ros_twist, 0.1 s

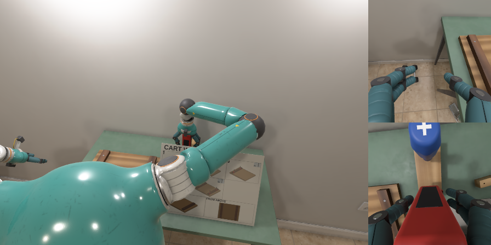R 429 -369 142, 4 -3 -100, -39 -92 1, 65, tips 0 -41 145, 12 40 147, -12 43 147. L 462 319 133, 56 -28 -78, -44 -90 1, 56, tips 0 37 145, 12 -36 147, -12 -36 146. Base. Camera -359 -167 886, 78 -18 -60, -20 -98 3

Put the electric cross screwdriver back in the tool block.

right_twist: {linear: {x: 0.000, y: 0.000, z: 0.000}, angular: {x: 0.00, y: 0.00, z: 0.00}}
right_gripper: {position: 0.066}
right_thumb: {thumb_x: 0.000, thumb_y: 0.000, thumb_z: 0.000}
right_index: {index_x: 0.000, index_y: 0.000, index_z: 0.000}
right_middle: {middle_x: 0.000, middle_y: 0.000, middle_z: 0.000}
left_twist: {linear: {x: 0.000, y: 0.000, z: 0.000}, angular: {x: 0.00, y: 0.00, z: 0.00}}
left_gripper: {position: 0.057}
left_thumb: {thumb_x: 0.000, thumb_y: 0.000, thumb_z: 0.000}
left_index: {index_x: 0.000, index_y: 0.000, index_z: 0.000}
left_middle: {middle_x: 0.000, middle_y: 0.000, middle_z: 0.000}
cmd_vel: {linear: {x: 0.000, y: 0.000}, angular: {z: 0.00}}
